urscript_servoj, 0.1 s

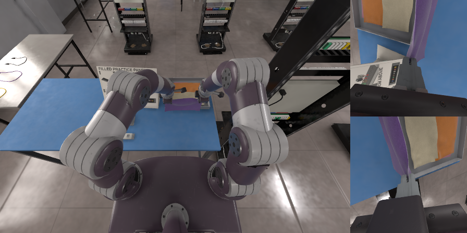R joints -5 19 37 90 -9 11 -77, 529 -159 208, 39 0 -92, 92 0 39, 2. L joints -22 13 54 71 -27 21 135, 523 41 211, 41 1 -91, -91 0 -41, 2. Torso joints 768. Base. Camera 10 -1 848, 52 0 -85, 0 -100 0
servoj([-0.0803, 0.3310, 0.6502, 1.5685, -0.1653, 0.1989, -1.3365]) # right
rq_move(249) # right
servoj([-0.3845, 0.2209, 0.9500, 1.2467, -0.4696, 0.3688, 2.3645]) # left
rq_move(249) # left
set_torso([0.768])
set_base([0.000, 0.000, 0.0000])

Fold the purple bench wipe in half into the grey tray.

servoj([-0.0050, 0.4055, 0.6075, 1.5267, -0.0180, 0.1429, -1.5511]) # right
rq_move(253) # right
servoj([-0.4293, 0.3142, 0.9478, 1.1022, -0.5507, 0.3878, 2.4733]) # left
rq_move(250) # left
